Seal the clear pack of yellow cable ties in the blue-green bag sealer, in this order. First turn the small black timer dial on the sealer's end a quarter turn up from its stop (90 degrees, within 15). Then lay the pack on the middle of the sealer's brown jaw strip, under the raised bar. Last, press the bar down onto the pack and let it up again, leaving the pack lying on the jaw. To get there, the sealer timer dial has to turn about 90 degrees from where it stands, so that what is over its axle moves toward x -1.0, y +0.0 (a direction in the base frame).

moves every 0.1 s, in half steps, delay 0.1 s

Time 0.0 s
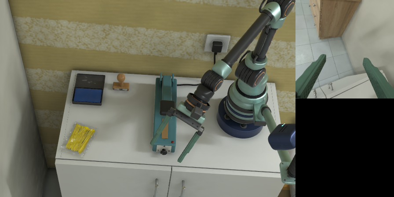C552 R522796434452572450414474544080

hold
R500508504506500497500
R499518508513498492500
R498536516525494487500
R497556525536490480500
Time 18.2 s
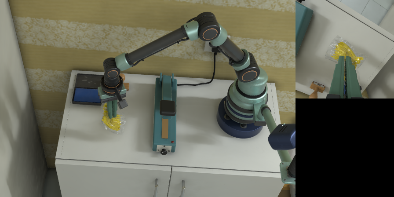C552 R483832491503600501409503459002

R562504517496438462500
R563508521491440461500
R565514523487442459500
R565518525485446459500
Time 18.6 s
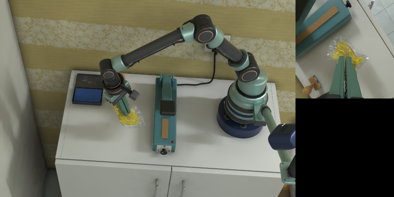C552 R496832494528596505440522423002

R563522527481452458500
R563524527479456456500
R563526527475458457500
R562528527471462459500
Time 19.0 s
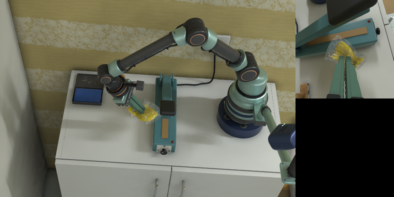C552 R509836500554584508478523405002

R559528525472468463500
R555528522474474467500
R546530519479484476500
R536528514488492487500
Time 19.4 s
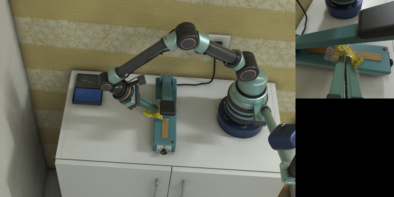C552 R522842505573568508505506400002

R523520507496498496500
R513512505
R504506504
hold
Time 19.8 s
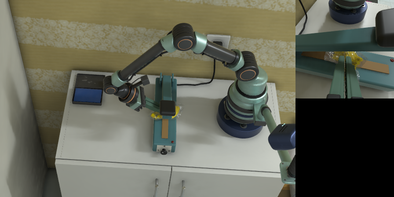C552 R527846508576564506509500400002

hold
R502502498
hold
R500502498502500500540
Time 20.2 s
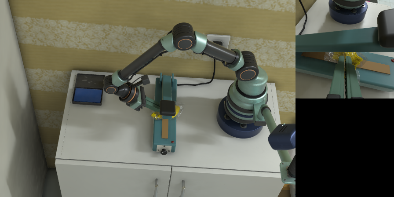C552 R527847508576564506508499400002

R500502500500500500540
R502502500500500500540
R500502500500500500540
R500500500500500500535
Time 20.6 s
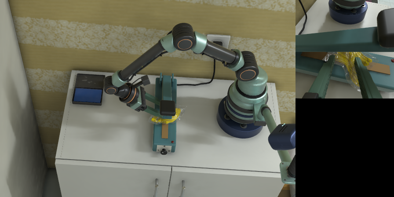C552 R528847508577564506509500400043

R500500500
R498498500
R490492499500500504500
R482482498501500508493
